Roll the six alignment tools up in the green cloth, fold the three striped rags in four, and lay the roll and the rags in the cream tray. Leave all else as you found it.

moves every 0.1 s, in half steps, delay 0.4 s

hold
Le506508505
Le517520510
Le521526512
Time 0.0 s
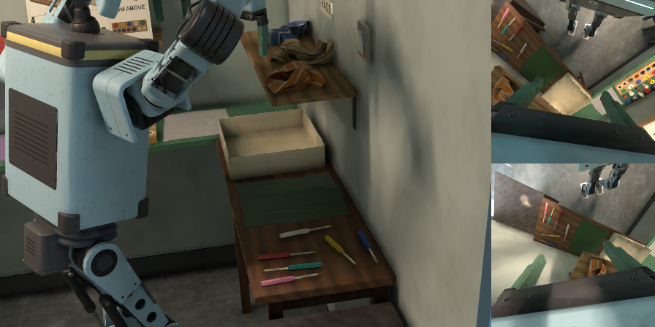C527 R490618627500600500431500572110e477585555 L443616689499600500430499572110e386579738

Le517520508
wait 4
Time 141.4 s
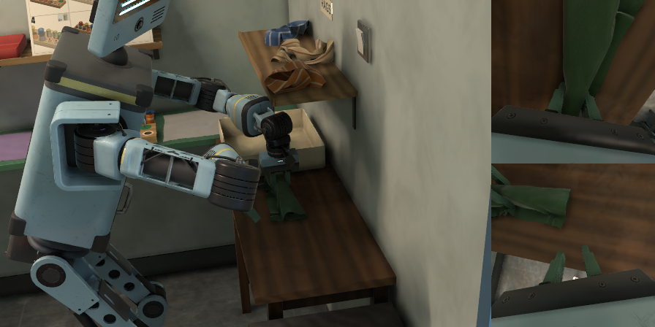C527 R487736632541588523549500413033e481664548 L507749685500600500401500487028e456688744

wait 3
L500498500
hold
L500496500
L500496500
L500494500
L500494500
L500494500
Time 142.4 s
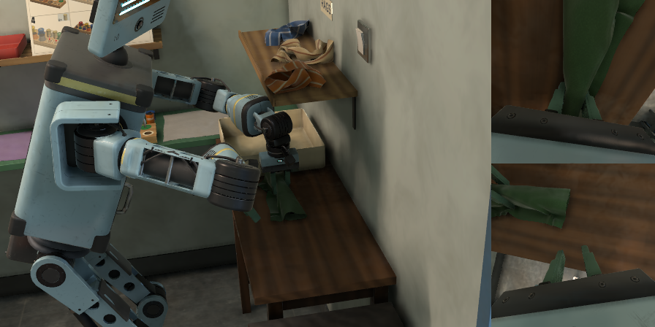C527 R487736632541588523549500413033e481664548 L507749685500600500401500487028e456688744

L500496500
L500496500
L500494500
L500494500
L500494500
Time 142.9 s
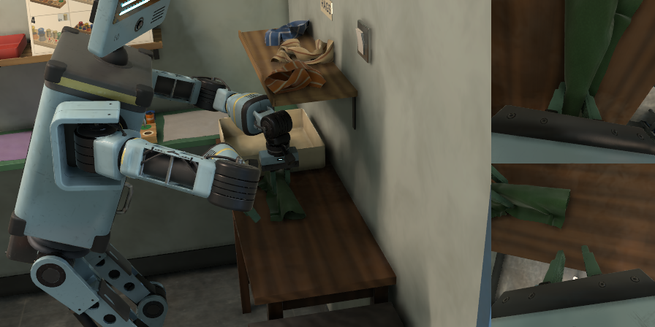C527 R487736632541588523549500413033e481664548 L507748685500600500401500487028e457687744

L500494500
L500494500
L500494500500500500494
L500492500
L500492500
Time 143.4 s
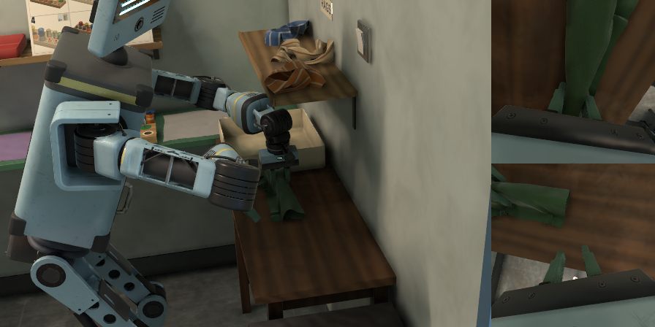C527 R487736632541588523549500413033e481664548 L507746685500600500401500487022e457687744

L500492500
L500492500
L500492500
L500494500500500500494
hold
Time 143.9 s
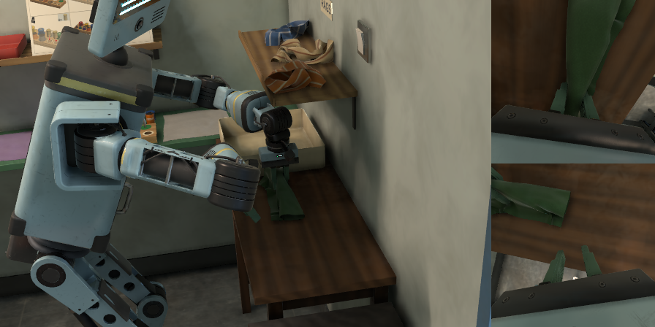C527 R487736632541588523549500413033e481664548 L507745685500600500401500487022e457686745

L500498500500500500494
hold
hold
hold
hold
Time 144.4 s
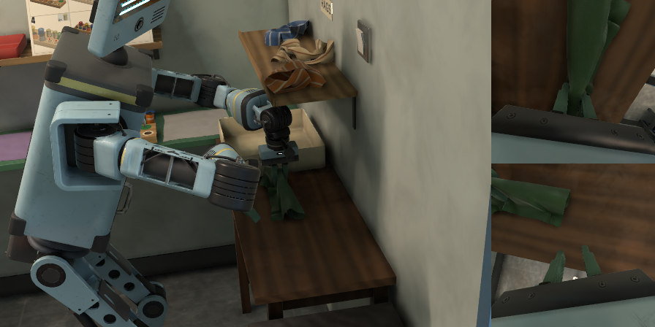C527 R487736632541588523549500413033e481664548 L507743685500600500401500487017e457686745

L498498500
L498496500
L500494500
L500492500500500498500
L500490500500500496500
L500490500500500496500
L498490500500500496500
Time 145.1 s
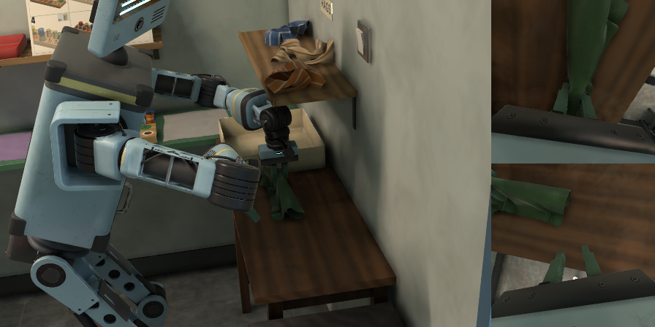C527 R487736632541588523549500413033e481664548 L507743685500600500401500487017e457685745

L498490500501500494500
L498490500501500494500
L498490500501500492500
L498490500501500490500
L498490500501500490500
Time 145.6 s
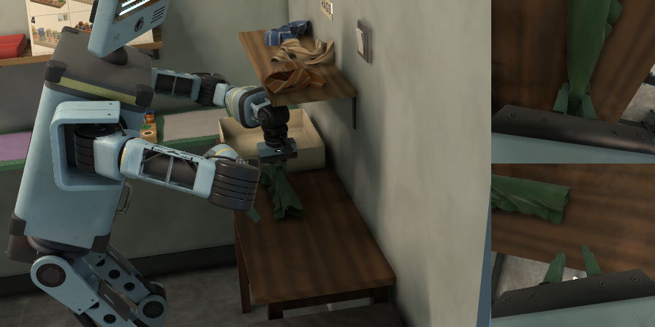C527 R487736632541588523549500413033e481664548 L507741685503600500401503487017e457685746

L498490500501500488500
L498490500502500486500
L498490500501500488500
L498494500501500492500
L498496500501500494500
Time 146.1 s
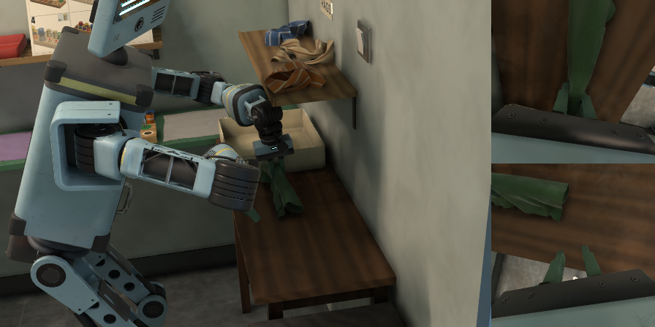C527 R487736632541588523549500413033e481664548 L506738685512599501402512487017e456684749

L500498500500500498500
hold
hold
hold
hold
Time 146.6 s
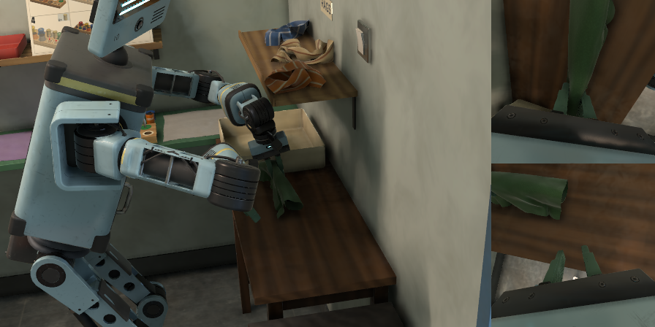C527 R487736632541588523549500413033e481664548 L506736685521598502403521487017e455684750

hold
hold
hold
hold
hold
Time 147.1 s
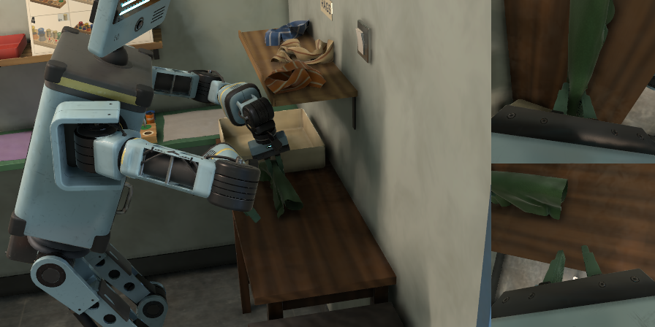C527 R487736632541588523549500413033e481664548 L506736685520598502403521487017e455684750

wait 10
L498494500501500494500
L496486500501500490500
L494476499502500484500
L494468501504500480500
L492466501504500478500
L494466501503500476500
L496464504503500476500
